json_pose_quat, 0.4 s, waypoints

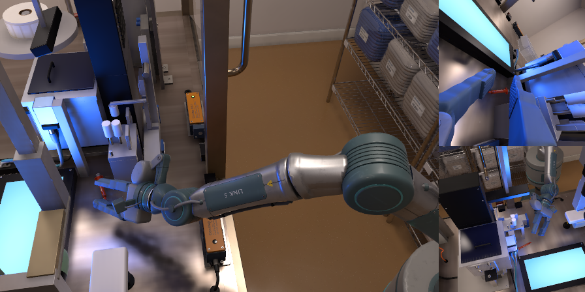R 855 -340 94, 77 -56 -30, -25 -71 66, 32. Camera 660 264 848, -10 -67 -73, -99 14 0
{"arm": {"position": [0.855, -0.340, 0.094], "rotation": [0.377, 0.805, 0.057, 0.454], "gripper": 0.032}}

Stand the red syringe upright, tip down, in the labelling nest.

{"arm": {"position": [0.859, -0.361, 0.079], "rotation": [0.314, 0.807, -0.155, 0.476]}}
